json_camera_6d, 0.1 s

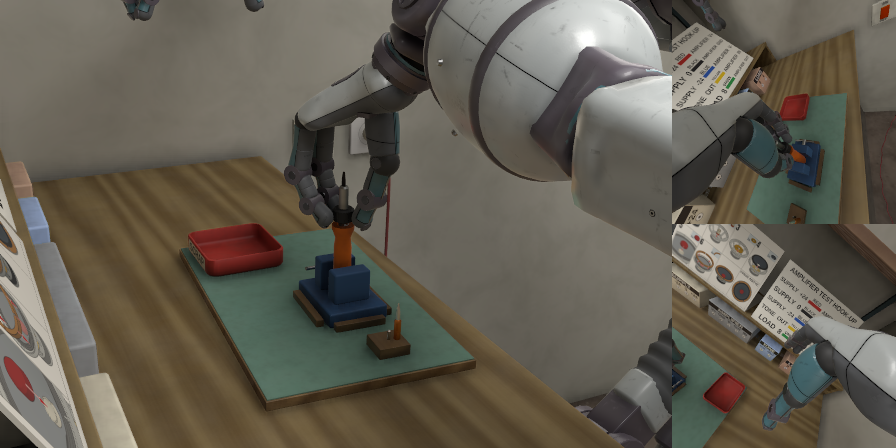R -161 -261 1014, -2 93 37, -84 19 -51, 119, tips 21 -14 152, 30 130 154, 6 130 155. L 10 -17 916, -2 93 36, 87 19 -46, 18, tips 21 -38 153, 34 -77 154, 9 -76 155. Camera 451, 2 -93 -37
{"right": {"position": [-0.161, -0.261, 1.014], "rotation": [0.540, 0.319, -0.779, -0.841, 0.186, -0.507], "gripper": 0.119, "thumb": [0.021, -0.014, 0.152], "index": [0.030, 0.130, 0.154], "middle": [0.006, 0.130, 0.155]}, "left": {"position": [0.010, -0.017, 0.916], "rotation": [0.500, -0.301, 0.812, 0.866, 0.190, -0.462], "gripper": 0.018, "thumb": [0.021, -0.038, 0.153], "index": [0.034, -0.077, 0.154], "middle": [0.009, -0.076, 0.155]}}

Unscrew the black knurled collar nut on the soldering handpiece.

{"right": {"position": [-0.161, -0.261, 1.015], "rotation": [0.540, 0.320, -0.779, -0.842, 0.187, -0.507], "gripper": 0.119, "thumb": [0.021, -0.014, 0.152], "index": [0.030, 0.130, 0.154], "middle": [0.006, 0.130, 0.155]}, "left": {"position": [0.009, -0.017, 0.915], "rotation": [0.765, -0.230, 0.601, 0.644, 0.292, -0.708], "gripper": 0.031, "thumb": [0.021, -0.033, 0.153], "index": [0.034, -0.084, 0.154], "middle": [0.009, -0.086, 0.154]}}
